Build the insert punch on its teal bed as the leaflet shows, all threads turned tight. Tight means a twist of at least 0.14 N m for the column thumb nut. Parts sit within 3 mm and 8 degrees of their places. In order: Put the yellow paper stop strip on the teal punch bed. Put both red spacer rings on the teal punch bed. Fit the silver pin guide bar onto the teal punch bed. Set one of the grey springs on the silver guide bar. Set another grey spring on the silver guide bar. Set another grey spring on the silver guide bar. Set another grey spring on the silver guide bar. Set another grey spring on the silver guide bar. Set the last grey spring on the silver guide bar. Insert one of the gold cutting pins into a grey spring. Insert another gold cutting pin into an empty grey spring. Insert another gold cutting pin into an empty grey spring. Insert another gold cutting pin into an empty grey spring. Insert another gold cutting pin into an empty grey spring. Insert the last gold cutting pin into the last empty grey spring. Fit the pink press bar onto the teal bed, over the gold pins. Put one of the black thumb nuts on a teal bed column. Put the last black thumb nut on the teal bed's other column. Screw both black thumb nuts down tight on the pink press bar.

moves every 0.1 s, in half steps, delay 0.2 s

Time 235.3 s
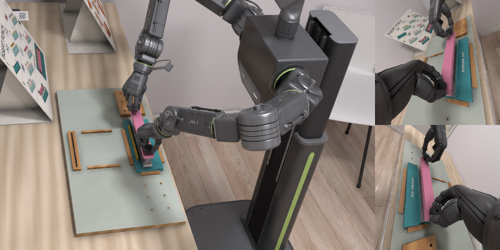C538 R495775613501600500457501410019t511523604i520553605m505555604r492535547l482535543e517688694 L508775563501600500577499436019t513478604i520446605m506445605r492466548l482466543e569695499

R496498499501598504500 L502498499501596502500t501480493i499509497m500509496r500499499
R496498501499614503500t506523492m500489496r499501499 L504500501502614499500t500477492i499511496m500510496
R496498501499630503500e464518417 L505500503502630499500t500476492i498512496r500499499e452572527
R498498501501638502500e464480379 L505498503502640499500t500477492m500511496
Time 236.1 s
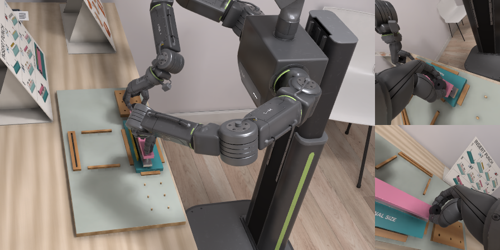C538 R495775613502600499400502506019t513523604i520554605m505555604r491536547l482535543e510696681 L508775563499600499470499405019t513477604i520445605m505445605r492464547l482465543e560711503

R501496502503546503500 L504498501499544498500
Lt501479493i499509497m500510496
Lt500483495i499507498m500509497l500500499
R501498502 Lt501480493i499508497m499510496
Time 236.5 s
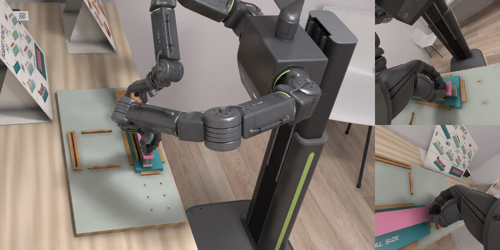C538 R495775613500600499413500549019t513523604i520554605m505555605r491536547l482535543e511686662 L508775563500600501431500427019t512478604i520446605m505446605r492464547l482465543e551709513

Lt501477492i498509497m499511495
R501498502500502500500t502514496i499494498m500494498e502496493 L503500501498504501500t501487497i499505499m500506498e494492508
R501498502500510500500t500501500i500499500m500499500e503492484 L503500501498510501500t500499500i500501500m501501500l500500501e489484516
R501500502500518500500t500499500i500501500m500501500e504490475 L503500501498518501500t501501500i501499500m501499500e483476525
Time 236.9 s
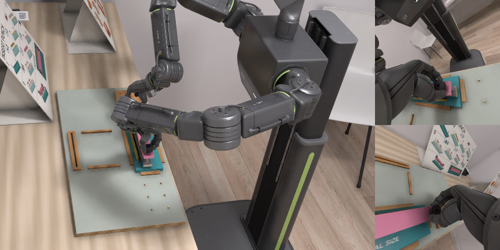C538 R495775613500600500414500551019t513523604i520554605m505555605r491536547l482535543e511686661 L508775563500600501430501428019t511478604i520446605m505446605r492464547l482465542e550709514

R503500501500522500500t500499500i500502500m500502500 L503500501500522500500t500501500i500498500m500498500e481468532
R503500501501522502500t501499500i500502500m500502500e506490473 L502500499500522500500t500501500i500497500m500497500e482470534
R503500501501518502500t501498500i500503500m500503500e508488474 L502500499500518500500t500502500i500497500m500497500
R503498501500492500500t501495500i500506500m500505500r500500501l500499502 L500498500500492500500t500504500i500495500m500495500r500500501l500500501e497482509
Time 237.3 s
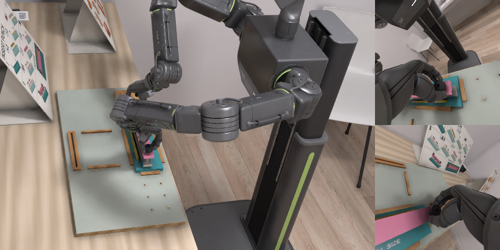C538 R495775613500600500419500558024t512520604i520556605m506557605r491536547l482535543e512685659 L508775563500600500424500435024t512481604i520444605m505444605r491464547l481465543e549705516

R502498499500446500500t500496500m500504500r500498505l500499504e510476518 L502498499498446501500t501503500r500502505l501502503e523496469
R503498501500402500500r500499504 L502498499498400501500i500496500m500497500r500501504l501501503e554520427
R504498501502372499500r500498506e500500599 L502498499500372500500m500498500r500502506l501501505e576530405
R506498500502360499500l501498503e492540646 L502498499503360501500l500501503
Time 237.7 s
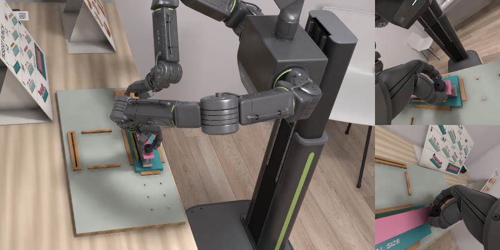C538 R494775613500600500413500550033t513516604i520561605m506562605r491535550l482534545e513682657 L508775563500600500431500428032t512484605i520439605m505439605r492465549l482466545e548702518

R504498501500356500500r500499504l501499503e495580681 L500498500503356501500r500501504l500501503e585500421
R503498503498358501500e507598685 L501496502503358501500
R500498506496364501500e521596664 L499496504503362501500e559456463
R498498507497374503500l500500501e528580628 L502496506503372503500l501500501
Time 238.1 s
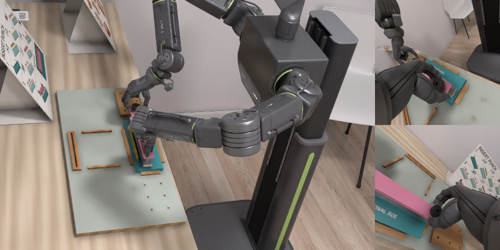C538 R495775612502600501402502478034t513516604i520562605m506562605r491534555l482532549e513685675 L508776562500600498498498400034t513484605i520438605m505438605r492467554l482467549e560704504

R497498505497396503500e525554587 L502494506505396503500
R497498503497418503500 L506494504507420502500e487394551
R498498501496434501500 L508494504506438500500e496444527
R500498500498442501500 L507496502504444499500
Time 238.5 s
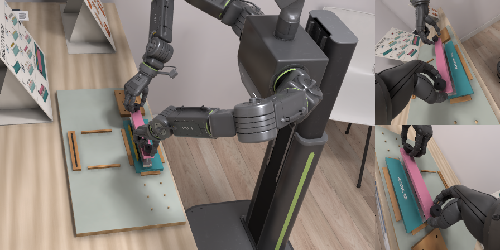C538 R495775613501600502436502423034t513516604i520562605m506562605r491534555l482532550e515697697 L507776563500600498560499420034t513484605i520438605m505438605r492466555l482467550e567692502

R501498497498446501500 L504498501502446499500
R499496498500442500500e498484488 L499498498501438502500
R499498498500432500500e496530506 L497496499501428502500
R500498500498424501500 L497496499501420504500
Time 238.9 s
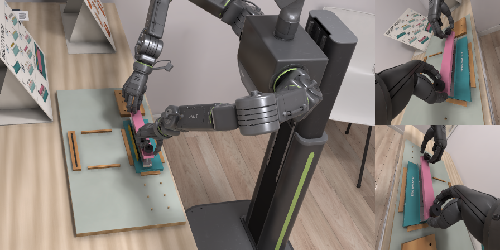C538 R495775613500600501465501406034t513516604i520562605m506562605r491534555l482532550e517695698 L509776563501600500581499442034t513484605i520438605m505438605r492466555l482467550e567688503

R503498501497410499500 L498496501501410504500
R503498503497390499500 L498496501501392502500
R504496501497372499500 L498498501501374502500e431520551
R506496498497360497500 L501498502500362500500e409482587
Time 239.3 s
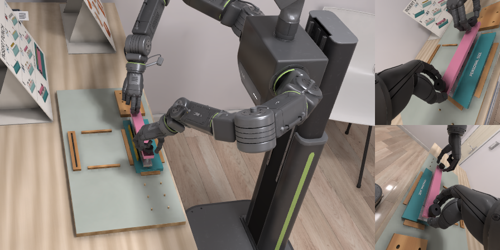C538 R494776613500600502505502400034t513516604i520562605m506562605r491534555l482532550e516701699 L508775563501600500598499482034t513484605i520438605m505438605r492466555l482467550e567697500

R506496498497356497500e460534406 L501498502498358501500e400440624
R506498498497354497500e460510387 L503498501498356501500e407416649
R504496499497370499500e468488386 L504496499496370501500e427416647
R504496499497410499500 L504494499496410501500
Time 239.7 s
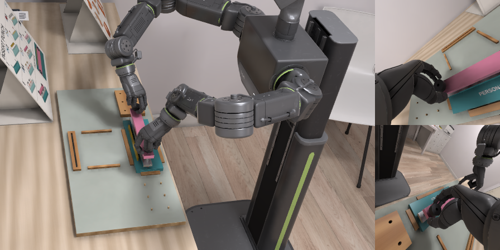C538 R495775613500600501571501430034t513516604i520562605m506562605r491534555l482532550e511711691 L508776563501600502585498552034t513484605i520438605m505438605r492466555l482467550e556697510

R502496499500452500500 L504494499496450501500
L504498499
hold
hold
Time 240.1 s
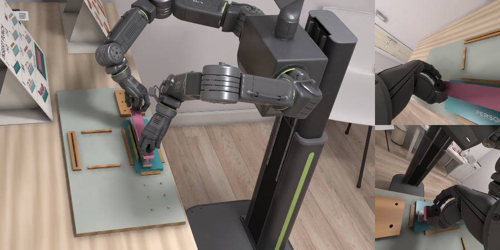C538 R495775613501600499596499471034t513516604i520562605m506562605r491534555l482532550e507710678 L508775563500600501552500586034t513484605i520438605m505438605r492466555l482467550e547687528

hold
R502500499501492502500t500505500i500497500m500496500e499484484 L502498499500494500500t500495500i500504500m500504500e497492511
R504498499500486500500i500496500e497470472 L502496499500486500500e496488518
R504498499500480500500t500505500m500495500e498462463 L502496499500480500500t500495500i500504500m500505500e494486525
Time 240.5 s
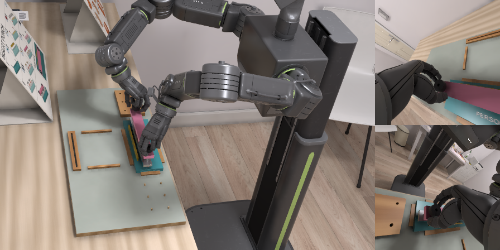C538 R495775613500600500596500472034t513516604i520562605m506562605r491534555l482532550e507710677 L508775563500600500550500587034t513484605i520438605m505438605r492466555l482467550e546687529

R503496501500478500500t500504500i500496500m500495500e498464463 L502496499500478500500t500495500i500504500m500505500e494488525
R503498501501482502500t500499500i500496500m500495500 L501498497500480500500t500495500i500504500m500504500e496488525
R503498501501486502500e499478473 Lt500501500i500504500m500504500
R504498499500498500500t500504499i499500500m500499499 L501498497500496500500t501494499i499501500m500501500
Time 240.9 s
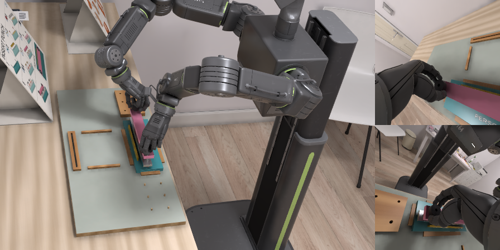C538 R495775613500600500598500482024t513520605i520557605m506556605r491534555l482532550e507705673 L508775563500600500541500591023t512479605i520443605m505443605r492466555l482467550e545684532

R502498499500512500500t501513497i499497499m499495498r500500498l500501499 L502498499500514500500t502484496i499504499m500505498r500499498l500500498e503490503
R502500499500552500500t501521494i499493498m499492496l501500498 L500500500500552500500t503474491i498508497m499508496r500500497
R502500499500590500500t502523493i499491497m499490496r500500497e512514580 L500498500500590500500t503473490i499510497m499510496
R504500499500622500500t502518495i499492498m500491497l501501498e521530613 L500498500500620500500t503473490i499511497m499511496r500500498l501500498e545500415
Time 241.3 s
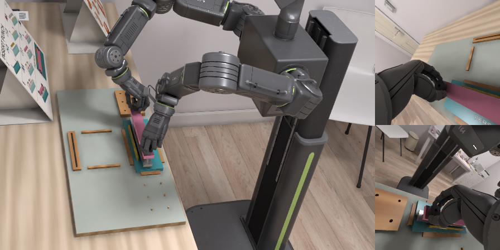C538 R495775613500600500598500482021t513521604i520556605m505555605r491534555l482533549e507702671 L508775563500600500541500591021t512479605i520445605m505445605r492466554l482467549e545683534

R502498499500636500500t503520494i498491498m500491497r500500498l501500498 L502498499500636500500m500510496r500500498e562538371
R502498499500642500500t504523492i498491497m500490496r500500498 L501498502501642502500r500500498l501499498e578578343
R500498500498642501500t505524491i498490497m500489495r500500498l500500498e539478590 L502498499501642504500r500500498l500500498e593598342
R502500499496636501500r500500498e536470568 L502498499501636504500t503475491r500500498e595596367
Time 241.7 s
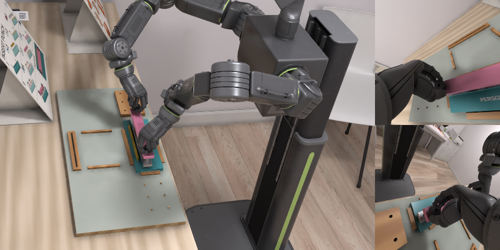C538 R495775613499600501569502428019t511523604i520555605m505554605r491534552l483533547e510704685 L508775563502600500586498550019t512477604i520445605m505446605r492466552l483467547e551682524

R501500497496626501500m500489496r500500498l500500498 L502498499499626504500t504476491m500509496r500500498l500500498e583582402
R501498497494608500500e520398477 L500498500499610504500t503477492r500500498e563554437
R502498499494588500500m499490496r500501498l500501498e514390449 L500498500501590504500t503478492i498510496r500499498
R504498501496570499500e509430465 L500498500503574503500i498510497l500499499
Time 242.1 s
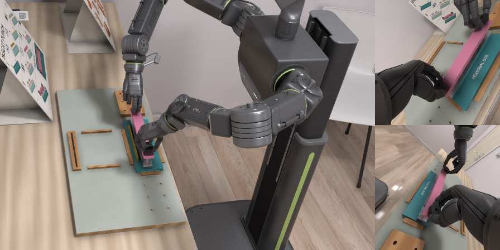C538 R494775613499600503503503400019t513523604i519555605m506553604r492534550l482533545e515698696 L508775563501600499598498480019t512477604i520445605m505446605r492466549l482467545e565696502

R504498501497560499500 L500498500503562501500m500509497
R504498499497556499500 L501498502501558502500t503476491i498512496m500510496r500499499e494472513
R502498499498562501500r500501499l500501499 L501498502499560503500t503475491m500511496l500499499e496490506
R500498500499572503500 L501498502499570503500
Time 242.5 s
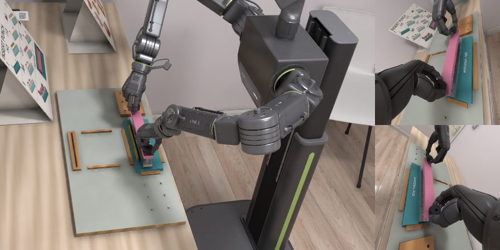C538 R495775613501600501464501407019t512522604i519555605m504553604r492534548l482534543e517686692 L508775563501600500582500442019t512477604i520444605m505446605r492466548l482466543e570697499

R499498498499582503500 L502498499499580503500r499499499
R499498498499596503500e479542482 L503498501500594500500
R499498498501612502500 L504500501502612499500
R499498498501628502500e463516415 L504500501502628499500e449572524
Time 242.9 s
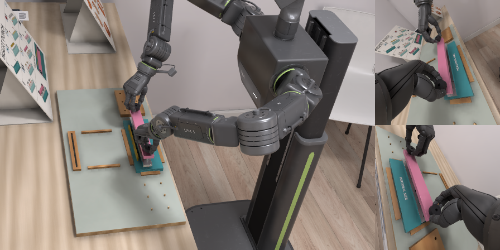C538 R495775613501600500432501427019t511523604i519555605m504554604r492535547l482535542e516695697 L508775563500600499555499416019t513477604i519444605m505446605r492465547l482465543e569698499

R499500498501636502500e464482379 L504498501504640499500t501476491m499510496
R500500500501642504500e474444346 L505498503504644499500
R500498500503642503500e492418325 L507500502503644497500e413512580
R500498500504628505500e507422337 L506498500502628499500e418484582
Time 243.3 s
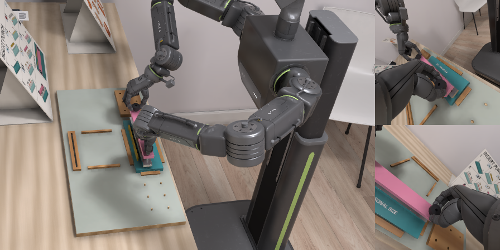C538 R495775613502600499401502485019t512523604i519555605m504554604r492535547l482535542e511698687 L508775563499600499491498400019t514476604i519444605m505446605r491464547l482465543e564709501

R500498500504588505500e512446384 L504498501501588497500
R500498500503548503500 L504498501499548498500
hold
R500498500 Lt501475490
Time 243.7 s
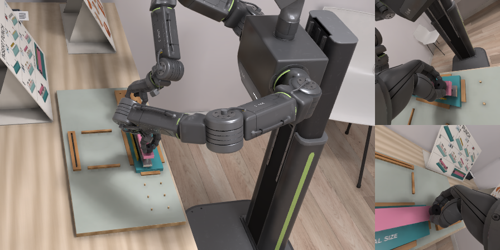C538 R495775613500600499411501546019t511523604i519555605m504554604r492535547l482535542e511686664 L508775563500600501434500425019t512477604i519444605m504446605r491464547l482465543e552709512

hold
hold
R500498500501508502500t503515496i500493498m500494498e502496487 L504500501498508501500t501485495i500508498m501507497e491488511
R500500500501516502500t501503500i500499500m500499500e503494478 L504500501498516501500t501497500i500501500m500501500e486480522
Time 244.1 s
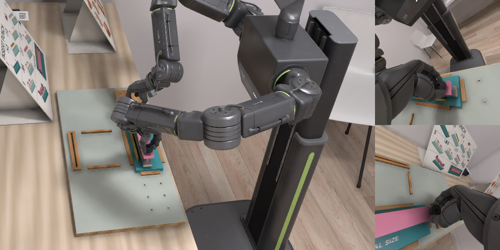C538 R495775613500600500414500550019t511523604i519555605m504554604r492535547l482535542e512685661 L508775563500600501431501428019t511477604i519444605m504446605r491464547l482465543e550709514

R500500500500522500500t500499500i500501500m500501500e506492473 L504500501498524501500t501501500i500499500m500499500e480470530
R500500500502524499500t500499500i499502500m500501500 L504500499500524500500t501501500i499498500m499498500e481470532
R502500499502520499500t501499500i499503500m500502500 L502500499500520500500t500501500i500497500m500498500e484474528
R502500499502506499500t501498500i500503500m500503500 L501500497500506500500t500501500i500497500m500497500
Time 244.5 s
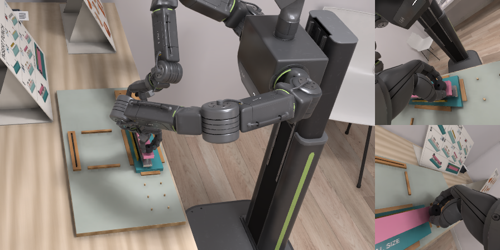C538 R495775613500600500418500557022t510520604i519555605m504555605r492535547l482535542e512684658 L508775563500600500425500434022t512479605i519444605m504445605r491464547l482465543e549706516

R502498499500464500500t502496500i500505500m500506500r500500501l500499502e504486511 L502498499498464501500t500505500i500494500m500494500r500500501l500501502e515486487
R503498501500418500500t503496500i501504500r500499503 L502498499498418501500i500496500m501493500r500501503e541502446
R503498501500382500500m501504500l501498505e503488583 L502498499500382500500t501503500m501496500r500502506l500502505e568520414
R506498500500364500500t501499500r500499506l501499503e495524630 L503498501500364500500i501500500l500500503
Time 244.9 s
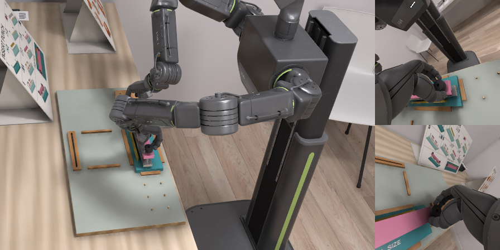C538 R494776613500600500416500554030t511517604i519560605m504559605r492535548l481535543e513683657 L508775563500600500427500432030t512482605i519439605m504440605r491464547l482466543e548702518

R506498500500358500500e495564668 L503498501502356499500r500500503l501500502e585512413
R505500503498356501500t500501500i500501500l500500501e505592684 L501496502503354501500r500500502l501500501
R502498506499360503500r500500502l500500501e520598673 L499496503503360501500l500500501e568472450
R500498506497366503500e529586642 L499496504503366503500r500500502l500500501
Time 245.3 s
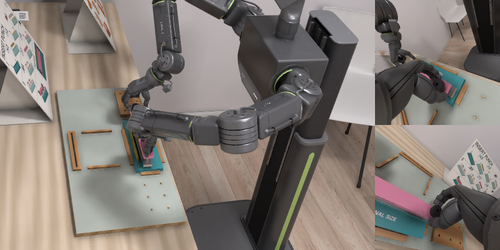C538 R495776612501600501401502486034t513515604i520562605m505562605r492534554l482533547e512684673 L508776562500600498490498401034t513484605i520438605m505437605r491466553l482466547e559703506

R497496505497386503500r500500501l500500501e527564601 L502494506505388503500l500500501e513402521
R497496503497410503500l500500501e521540563 L504494505505412503500r500500502l500500501e491388549
R497498503496430501500l500500501 L506494504506432500500e492422539
R498498501498442501500l500500501 L508496504504442499500l501500501e503486503
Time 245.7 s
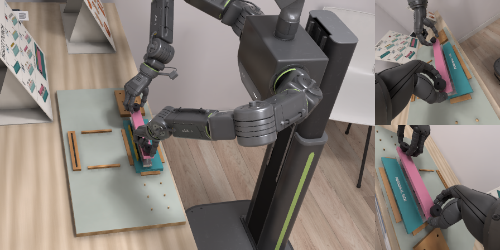C538 R495776613501600502433502425033t513516604i520562605m505562605r492534555l482533548e515697696 L508776563500600498557498418034t513484605i520438605m505437605r491466554l482467548e567694501

R500498500498446501500l500500501 L505498503503446501500l501500501
R501498497500442500500e499482490 L502498499501440502500
R499498498500432500500e497524503 L499498496501428504500
R499498498498420501500l501500501e493566511 L497496497501418504500
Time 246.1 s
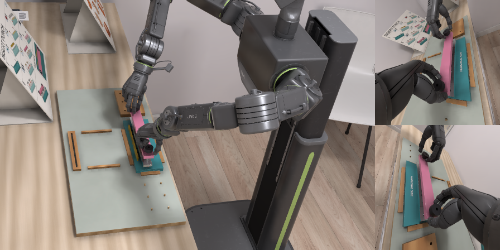C538 R495776613500600501462501408033t513516604i520562605m505562605r492534555l482533549e517697700 L509776563501600499580499439034t513484605i520438605m505437605r491466556l482467549e567688504

R501498502498408501500 L496496499501406504500
R503498501497388499500 L496496501501388502500
R504498501497372499500 L499496503501372502500e431524551
R506496498497360497500e463552428 L503498501501362502500e412486584
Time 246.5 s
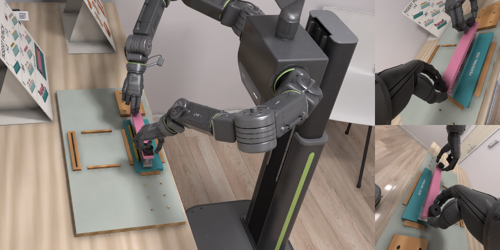C538 R494776613500600502497502400033t513516604i520562605m505562605r492534555l482533550e516703700 L508776563501600500596499473034t513484605i520438605m505437605r491466556l482467550e568697500

R506496498497354497500e460530406 L503498501499358503500e403446619
R506496498497354497500e459502385 L502498499498356501500e407414649
R506496498497366497500e466478381 L502496499496368501500e424414650
R504496499497406499500 L504494499496406501500
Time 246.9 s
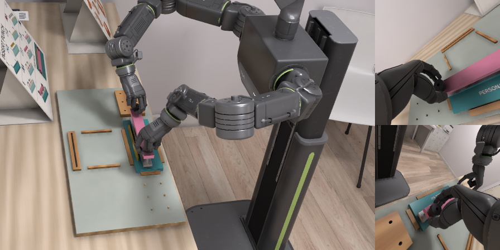C538 R495776613499600501570501429033t513516604i520562605m505562605r492534555l482533550e511712692 L508776563501600502586499551034t513484605i520438605m505437605r491466556l482467550e556697510

L504494499496446501500
hold
hold
R502498499
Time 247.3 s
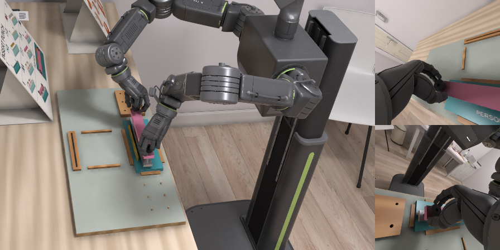C538 R495776613500600499596499470033t513516604i520562605m505562605r492534555l482533550e507710678 L508775563499600500552500586034t513484605i520438605m505437605r491466556l482467550e547687528

hold
R502498499502498499500t500504500i500497500m500497500e499492490 L502500499500498500500t500495500i500503500m500504500e499494509
R503498501500490500500t500505500i500492500m500496500e497482480 L502498499500492500500t500494500i500504500m500505500e497490516
R503496501501484502500i500494500m500496500e499472471 L502498499500484500500i500504500m500505500e494488521
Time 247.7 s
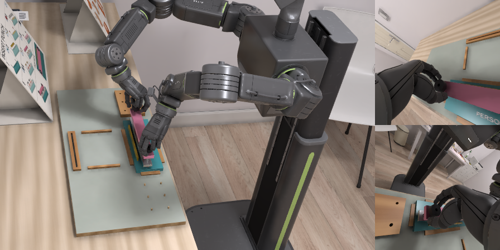C538 R495775613500600500596500472033t513517604i520562605m505562605r492534555l482533550e507710677 L508775563500600500550500587034t513484605i520438605m505437605r491466556l482467550e546687529

R503496501501480502500t500504500m500496500e499466465 L502496499500480500500i500504500m500505500e494488521
R502496499501480502500t500504500i500501500m500496500e498468463 L501498497500478500500t500500499i500504500m500505500e493490523
R502498499500482500500t500499500m500496500 L501498497500482500500i500504500e495488523
Rt500506498i500496499m500498499e501480477 Lt501492498i499501500m500502499r500500499
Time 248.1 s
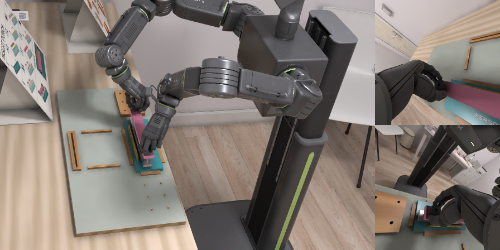C538 R495775613500600500598500480024t513521604i520557605m505557605r492534555l482533550e507706674 L508775563500600500543500590024t512480605i520443605m505444605r491466556l482467550e546685531

R504498501500498500500t501516495i499491498m500493497r500500498l500500498 L502498499500500500500t502481495i499505498m500505497r500500497l500500498
R502498499500520500500t501522493i499489497m499492496 L500498500500520500500t502475492i499508497m500508496e506490498
R504498499500560500500t501520494m499491497r500500497 L499498498500560500500i499509497
R504498499500598500500t502520494l501500498e513520589 L499498498500598500500t502475491i499509497m500510496r500500498l501500498
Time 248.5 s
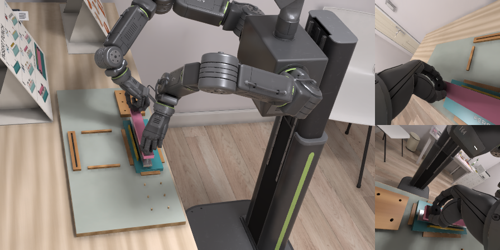C538 R495775613500600500599500485021t513522604i520556605m505556605r492534554l482533549e507702671 L508775563500600500538500592021t513479604i520445605m505445605r491466554l482467549e545683534

R503498497500624500500m500490497r500500498e522532617 L501498497500626500500r500500498e548506406
R501498497500636500500t502521493i499491498r500500498l500500498 L502498499500638500500r500500498l501499498e565546366
R499498498500642500500t503524491i498490497m500489495r500500498l500500498 L502498499501642502500m499509496r500500498l500500498e582584342
R499498498498642501500r500500498e537476585 L502498499501640502500r500500498e594600346
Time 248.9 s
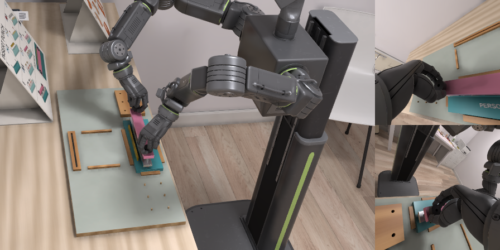C538 R495775613499600501580501439020t513523604i520555605m505556605r492534552l483533547e509703681 L508775563501600500578499563019t513478604i520446604m506446604r492466552l482467546e549681528

R499498498496634501500r500500498l500500498e533462561 L501498497501632504500e595596373
R499498498496624501500t501523491r500500498 L501498497501624504500t503476492r500499498l500499498e581578409
R499498498494604500500e519392468 L499498498501606504500e561546442
R499498498496584499500e513394449 L499498498501588504500
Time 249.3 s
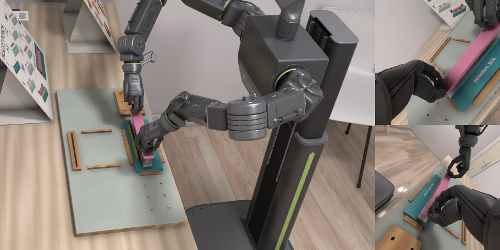C538 R495775613499600503516503401019t515523604i520555605m505555604r492534549l482533545e514700696 L508775563502600500600498493019t513477604i520445604m505445605r492467550l482466545e562694505

R502498499496566499500t499524491m500491497r500501499l500501499 L500498500503570503500
R502498499497558499500 L500498500501562502500t501478492i498511497m500511495r500499499
R502498499498556501500e498554537 L500500500501556502500
R498498501499564503500 L500498500499562503500e496490506
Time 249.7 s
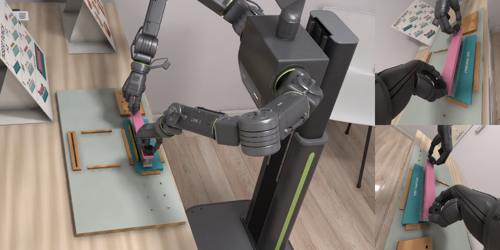C538 R495775613500600501470501405019t514523604i519555605m505555604r492534548l482534544e517686692 L508775563501600500585499448019t514476604i520445605m505445605r492466548l482465543e569698499

R496498499499574503500m500489495r499501499l500501499 L500498500501570502500
R496498499499584503500 L500500500501580502500
R496498499501596502500 L501500502503594501500
R496498501501612502500t504523491i499490497r500501500e470528449 L503500501502612499500t499478492m500511496r500499499e471580508
